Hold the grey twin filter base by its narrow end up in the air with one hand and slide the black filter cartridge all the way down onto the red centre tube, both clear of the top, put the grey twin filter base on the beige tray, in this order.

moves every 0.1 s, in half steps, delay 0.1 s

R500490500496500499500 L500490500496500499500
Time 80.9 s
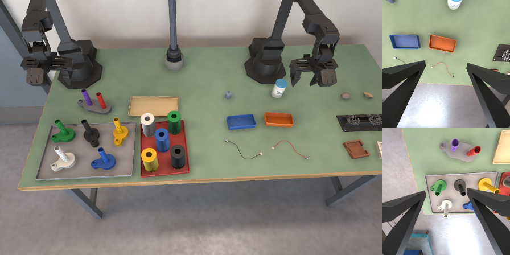C557 R388670405500600501600500506066 L608672410500600501600500505066

R498496505495496498500 L485494493492502501500
R496504512489488493500 L458498483489508504500
R491514522483478489500 L422506470481514506500
R485520530478470484500 L389514460475520508500
R483526536475466483500 L372518453472524510500
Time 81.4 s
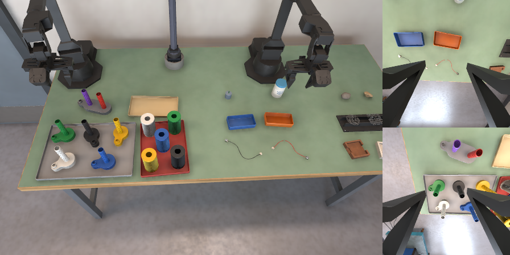C557 R387674407504600497598496517066 L599673406498600494600502500066

R483528537475464483500 L367520451470526510500
R484530535475464483500 L368520448470526510500
R484530535475464481500 L369520445468524511500
R483530536475464481500 L369516444466524512500
R483530536475464481500 L365512445466526512500
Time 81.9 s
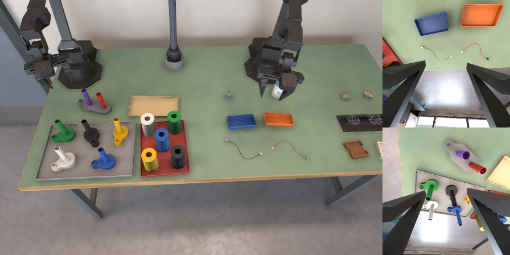C557 R384681414518597485589490545066 L573678396489596475598507481066

R484532535477464482500 L363512446466526512500
R485532537477466482500 L362512448466526512500
R488532538479466482500 L361510446466526512500
R488532540478464480500 L360506442464526512500
R488534540478464480500 L359504441464526512500
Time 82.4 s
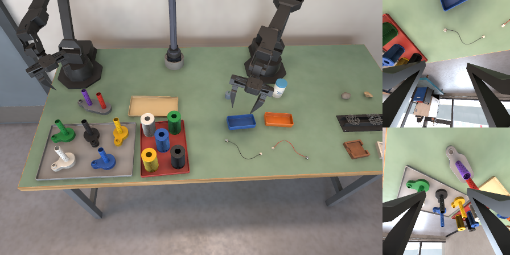C557 R380690423536591480569489572066 L543684385475587458592507461066

R490534539480464479487 L359502441464526512500
R490536537480466479500 L358500443464526512500
R491538535478466480500 L357498446464524512500
R489548529479466482500 L357498447465524514500
R491562524479468482500 L357502447467524514500
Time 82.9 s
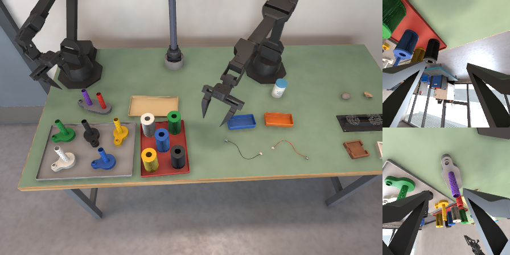C557 R377697430551584479548493588053 L519688376463576447584504446066

R496578518483470482500 L374514448470520512500
R502590512484472484500 L400532450478514510500
R506586504487478487500 L432540456484508508500
R504574501490484491500 L458536464
R502552499496492493500 L476518472
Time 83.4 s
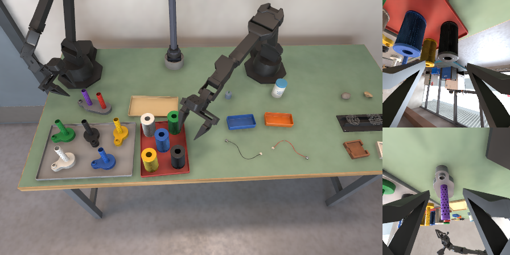C557 R377714432562576482527500596053 L501699368454569443578501438066

L485498482
R501512497499500496500
hold
hold
hold
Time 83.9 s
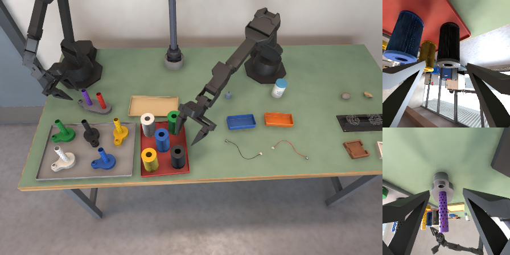C557 R377717432564575483525500597053 L500702367454568443578500438066

R506512492499504496500 L490488470494502502500
R514522487498506494500 L485504450
R519534483498506494500 L482518441496502501500
R523540481498506494500 L481520443
R524540483 L477516451
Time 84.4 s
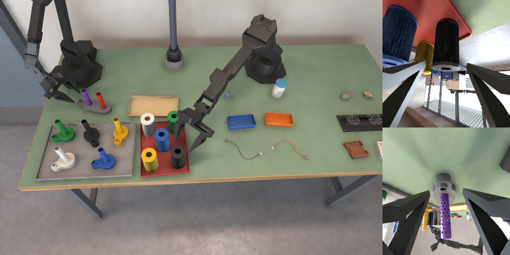C557 R380722430566573481528501596053 L497708359454569443577499437066

R523536488 L473512458
R523530492 L474508462
R521524495 L478504467494500502500
L485494474
R509508497
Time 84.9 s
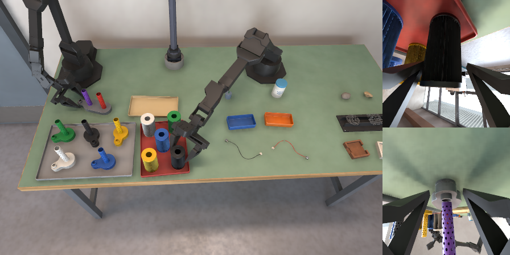C557 R384728428566572480528501596053 L494714354455569443577499437066

hold
hold
hold
R503500501500500500460 L497472492497500503460
R503500501500500500460 L497474492497500503460
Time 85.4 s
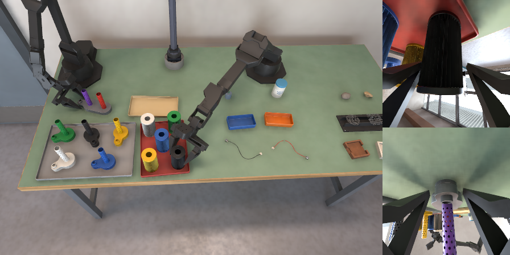C557 R384728428566572480529500596052 L493714353455569443577499437063

R503500501500500500460 L497474492495500504460
R503500501500500500460 L497474491495500504460
R503500501500500500466 L497474491495500504490
L497474492495500504490
L497474492495500504490
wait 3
L497474492
hold
hold
R500472500498500501500 L491440499496500506500
